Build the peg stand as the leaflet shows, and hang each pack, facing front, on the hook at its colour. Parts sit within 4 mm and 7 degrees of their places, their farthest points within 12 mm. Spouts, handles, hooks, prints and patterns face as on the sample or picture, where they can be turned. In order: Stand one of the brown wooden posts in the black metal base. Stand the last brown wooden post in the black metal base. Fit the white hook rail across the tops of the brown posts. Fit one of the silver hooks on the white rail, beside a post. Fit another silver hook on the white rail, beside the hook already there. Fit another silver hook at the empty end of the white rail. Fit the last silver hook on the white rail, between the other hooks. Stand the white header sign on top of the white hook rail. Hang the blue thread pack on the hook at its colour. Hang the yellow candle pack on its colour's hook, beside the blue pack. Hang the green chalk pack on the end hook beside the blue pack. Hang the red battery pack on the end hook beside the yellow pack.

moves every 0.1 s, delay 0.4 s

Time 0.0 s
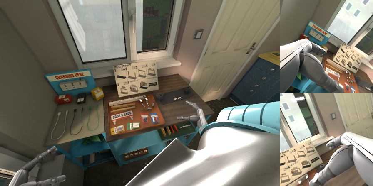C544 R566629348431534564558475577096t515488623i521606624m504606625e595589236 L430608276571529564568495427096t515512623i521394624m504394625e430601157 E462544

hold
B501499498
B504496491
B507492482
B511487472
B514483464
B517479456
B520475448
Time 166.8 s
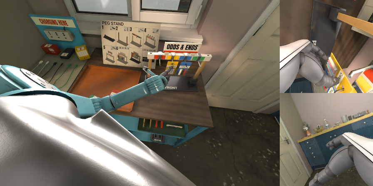C556 R626625192545534583589475462096t515488623i521606624m504606625e528579137 L544613364564494577499400493038t515490624i515417626m506456574e451605301 E538555

L467502489485492493500
L464502491484491493500
L464502493484492493500t500503500i500497500
L464504494484492493500
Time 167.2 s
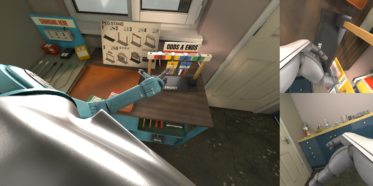C556 R626625192545534583589475462096t515488623i521606624m504606625e528580137 L538613359560498580495400501038t515490624i515417626m506456574e448607297 E538555

L464504495483492493500
L464504495483492493500e477496487
L464505496484492492500
L464505495484492492500
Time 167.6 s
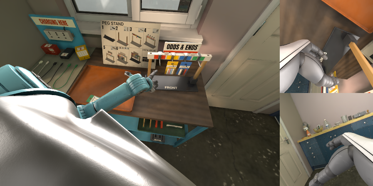C556 R626625192545534583589475462096t515488623i521606624m504606625e528579137 L522614356551512586484404523040t515491624i515415626m506456574e438607292 E538555

L464505496484492492500
L463506495484492492500e476492484
L463507495485491491500
L462508494485491491500
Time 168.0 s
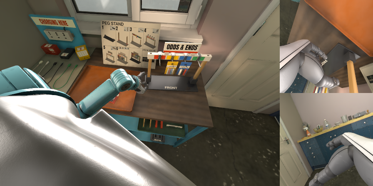C556 R626625192545534583589475462096t515488623i521606624m504606625e528580137 L507617354543527586470414542042t515492624i515414626m506456574e428605287 E538555

L462508493486491491500
L461509492486490490500e482490472
L461510491487489490500e486491469
L460510490488489489500e487490467
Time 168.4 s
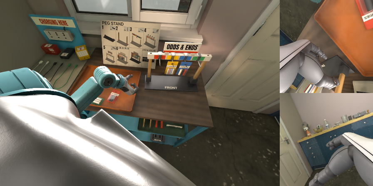C556 R626625192545534583589475462096t515488623i521606624m504606625e528579137 L491620351537542583454430555043t515493624i515414626m506456574e417601281 E538555

L458510489489489489500e489488466
L457510488490489488500e492488465
L457510487491488488500e496489465
L456511486491488487500e499490467
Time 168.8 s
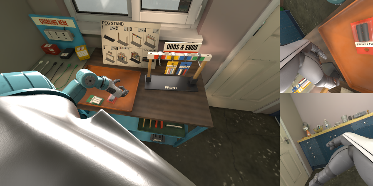C556 R626625192545534583589475462096t515488623i521606624m504606625e528579137 L475624347532553579437450560043t515493624i515414626m506456574e409597270 E538555

L456511485491488487500e501491471
L457512485492488487500
L459513486492487488500
L467516489493489489500
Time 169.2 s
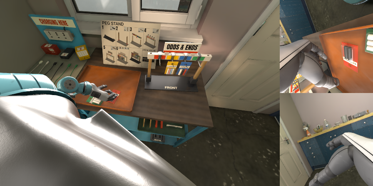C556 R626625192545534583589475462096t515488623i521606624m504606625e528580137 L457629342529559575421471553043t515493624i515414626m506456574e405592255 E538555

L476517492494491491500
L487512496496495495500
hold
hold
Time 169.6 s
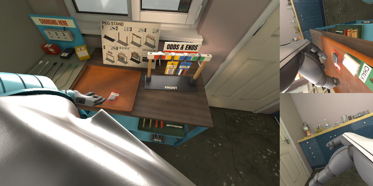C556 R626625192545534583589475462096t515488623i521606624m504606625e528580137 L441633337528562573410490542043t515493624i515414626m506456574e406589245 E538555

hold
L501508503
L502516505
L502517505499499500500
L502513504t500497500i500502500
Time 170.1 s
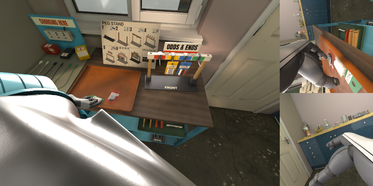C556 R626625192545534583589475462096t515488623i521606624m504606625e528580137 L434638335527564572406500535043t515493624i515414626m506456574e407589243 E538555

L501509502t500498500
L501506501t500494500i500505500m500500498
Lt500497500i500503500m500500501
Lt500497500i500503500m500500499
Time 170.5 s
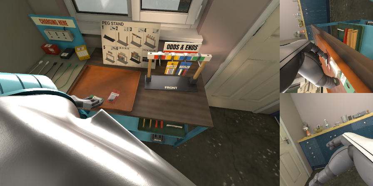C556 R626625192545534583589475462096t515488623i521606624m504606625e528580137 L435642336527564572406500535043t515493624i515414626m506456574e409591246 E538555

L500500500t501496500i500504500m500500498
Lt501495500i500505500m500500497
Lt501495500i500505500m500500497
Lt501495500i500505500m500500497
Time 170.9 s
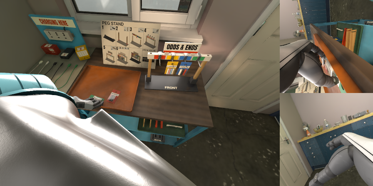C556 R626625192545534583589475462096t515488623i521606624m504606625e528580137 L435646337526565572406500534037t515489624i515417626m506456573e409592247 E538555

L500499500t501494499i500505499m500500497
L500494500m500500497
L500488500t500494499i500506499
L500478500m500500498
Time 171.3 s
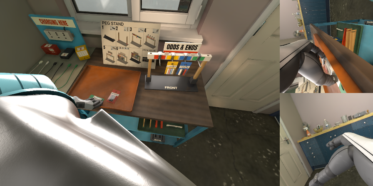C556 R626625192545534583589475462096t515488623i521606624m504606625e528580137 L435646337526565572406500534031t515485624i515422626m506456570e409592247 E538555

L500473500
L500480500
hold
hold
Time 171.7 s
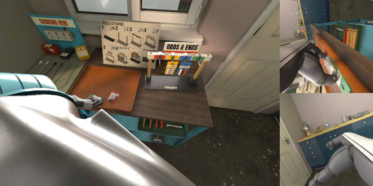C556 R626625192545534583589475462096t515488623i521606624m504606625e528580137 L435642337526565571406500534030t515484624i515422625m506456567e409592246 E538555

hold
L509492501503504502500
L521485503506508504500
L535485504508511506500
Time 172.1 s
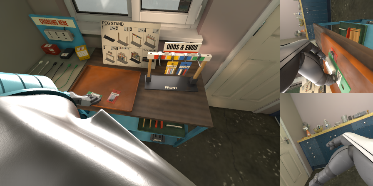C556 R626625192545534583589475462096t515488623i521606624m504606625e528580137 L435636337526565571406500534030t515484624i515422625m506456566e406589245 E538555

L546489505509512507500
L552492506510513507500
L553494506511514507500
L554495505511514507500
